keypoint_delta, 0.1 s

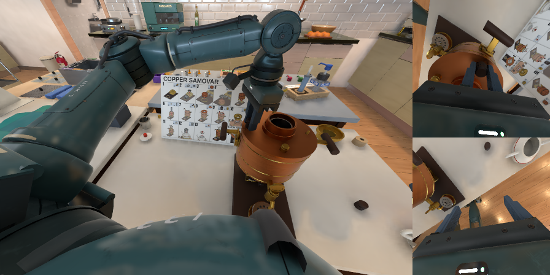R 409 222 79, -1 100 0, 87 1 -49, 98. L 128 249 313, -1 100 1, -14 -1 99, 25. Base. Head 22 45. Camera 504, 0 70 71, 100 0 0

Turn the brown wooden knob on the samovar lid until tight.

R500500500 L500500500498500515502500485 B500500500
